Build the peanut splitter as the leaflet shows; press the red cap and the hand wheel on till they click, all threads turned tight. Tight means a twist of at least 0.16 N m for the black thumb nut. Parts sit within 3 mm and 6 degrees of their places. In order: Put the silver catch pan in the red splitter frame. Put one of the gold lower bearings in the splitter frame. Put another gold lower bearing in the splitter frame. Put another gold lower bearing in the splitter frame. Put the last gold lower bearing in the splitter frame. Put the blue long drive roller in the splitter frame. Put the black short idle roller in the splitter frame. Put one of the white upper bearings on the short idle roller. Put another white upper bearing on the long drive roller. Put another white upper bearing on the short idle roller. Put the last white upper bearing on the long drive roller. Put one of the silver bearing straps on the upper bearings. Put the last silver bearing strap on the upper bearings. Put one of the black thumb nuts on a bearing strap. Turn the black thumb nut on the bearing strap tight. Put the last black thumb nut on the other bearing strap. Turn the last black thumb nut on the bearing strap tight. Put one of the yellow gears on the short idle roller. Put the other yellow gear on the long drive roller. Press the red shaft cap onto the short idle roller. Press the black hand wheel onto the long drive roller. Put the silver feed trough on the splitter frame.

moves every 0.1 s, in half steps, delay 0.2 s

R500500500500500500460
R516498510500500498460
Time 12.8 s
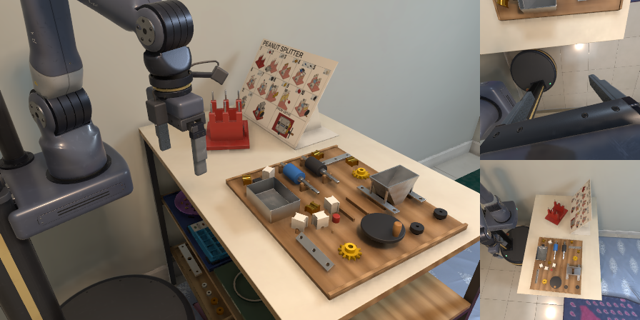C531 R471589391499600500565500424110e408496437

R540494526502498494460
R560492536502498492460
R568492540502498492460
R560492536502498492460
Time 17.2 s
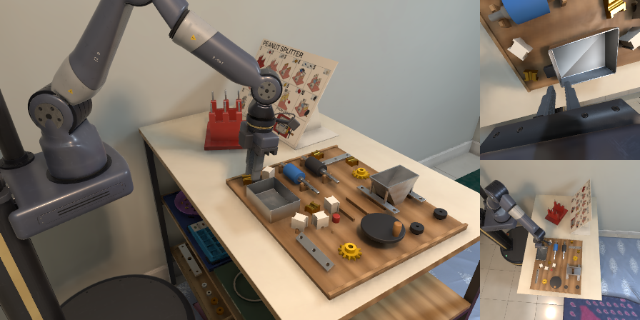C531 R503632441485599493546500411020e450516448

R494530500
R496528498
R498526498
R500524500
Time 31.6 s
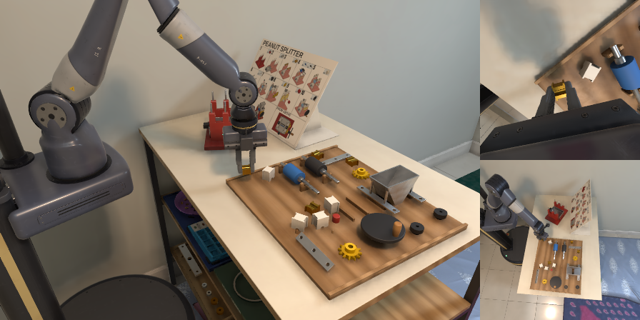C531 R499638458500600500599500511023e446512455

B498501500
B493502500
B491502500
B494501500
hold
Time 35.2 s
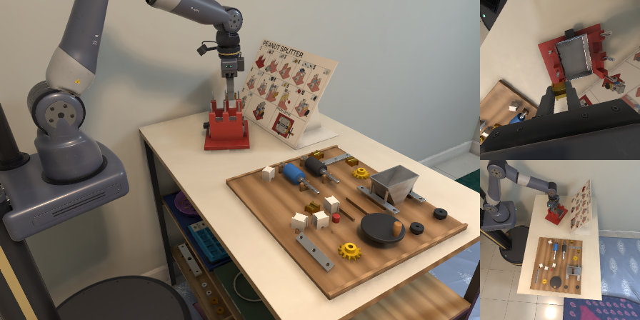C531 R489609519500600500498500600023e428507478

R500534502498500502500
R500542502
R500540498
R500534498
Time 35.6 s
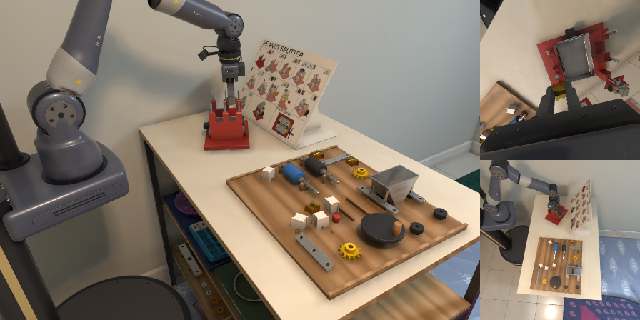C531 R489614520499600499498501600023e430509479

R498528498
R498522498
R500522498
R500522498
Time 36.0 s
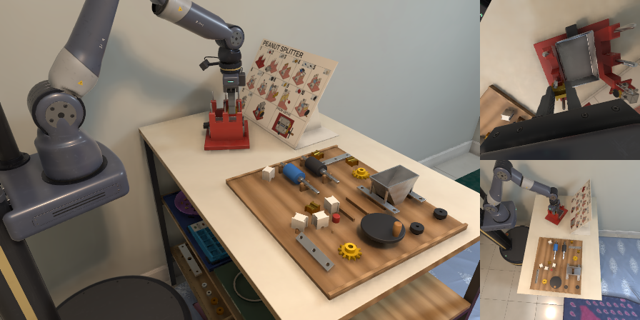C531 R489621520499600499498501600023e433511481

R500520498
R502520498
R502520498
R502512498
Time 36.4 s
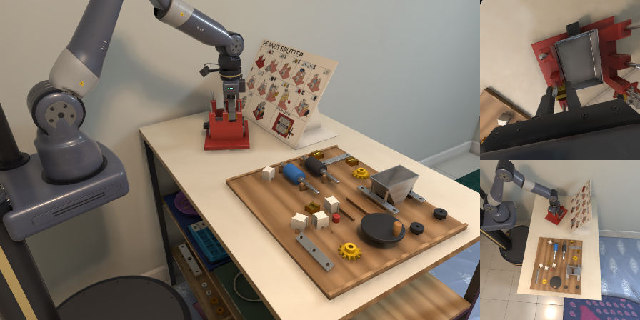C531 R489626520499600499498501600023e435513483

hold
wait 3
R502502500500500500512
hold
hold
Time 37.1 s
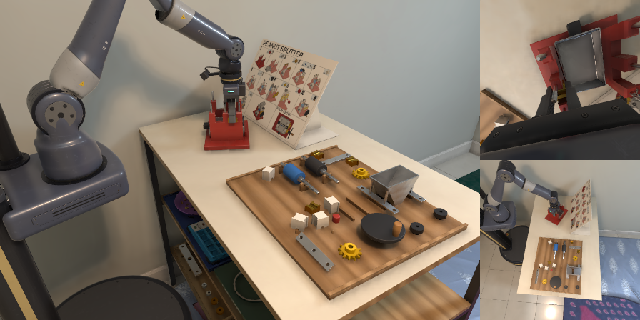C531 R489628520499600499498501600023e436514483

R498498498
R498488498
R498472498
R498462498
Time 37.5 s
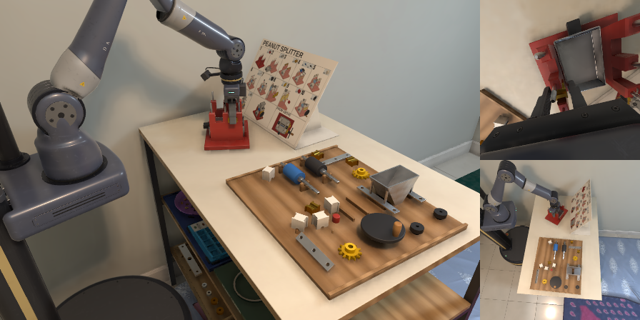C531 R490629520499600499498501600035e436514484

R498456498
R498450498
R498438498
R498438498
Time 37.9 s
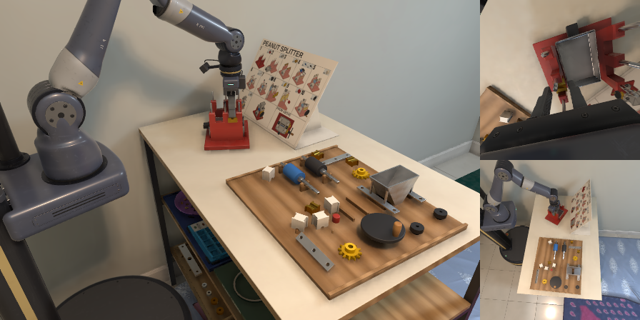C531 R489621520499600499498501600035e433512482

R498444498
R498460498
R498482498
hold
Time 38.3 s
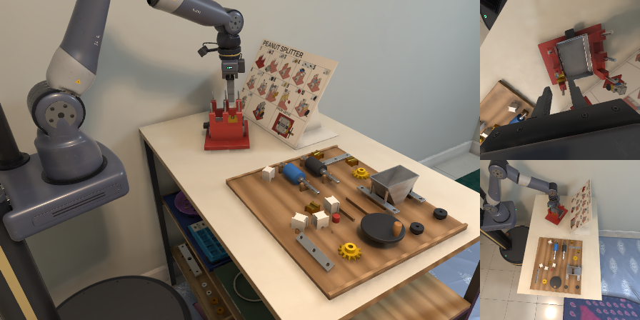C531 R489608520499600499498501600035e428507478

hold
hold
R514506470500520500503
R530512440500542500500
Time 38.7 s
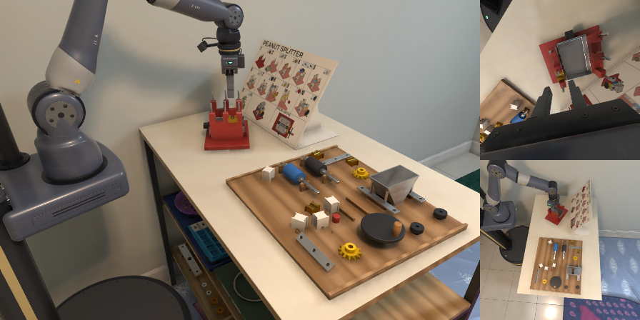C531 R489606520499600499498501600035e428507478

R540516420500556500500
R545520412500564498500
R547522406500568498500
R549520404500568500500
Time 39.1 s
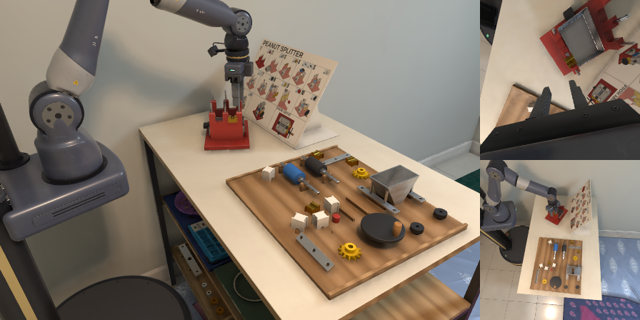C531 R496609507499600500531501595038e431507474

R549520406498568500500
R549520404498568500500
R547520406500566498500
R549520406500568498500
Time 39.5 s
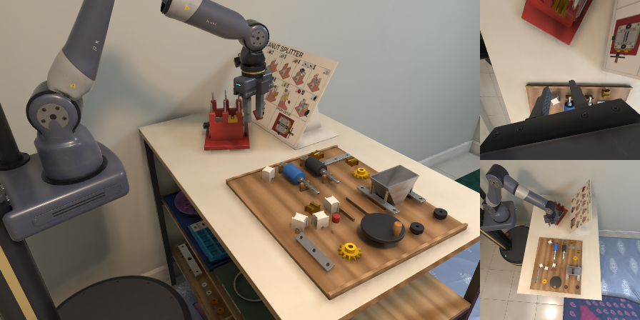C531 R507614486499600500575501566038e437510466

R547520406498568500500
R549518406498566500500
R549520406500568498500
R547520408500568498500
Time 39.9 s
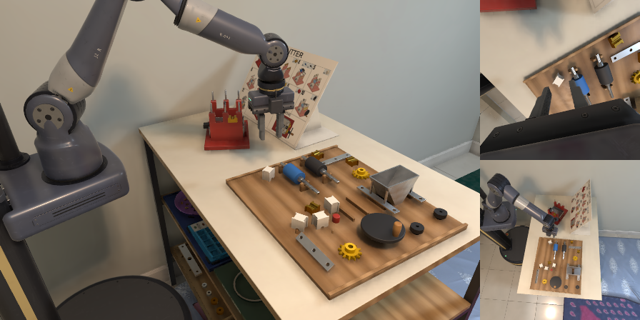C531 R518619465499600500598501520038e445514458

R547520406498568500500
R547520406498566500500
R547520406500566500500
R547524410500566498500
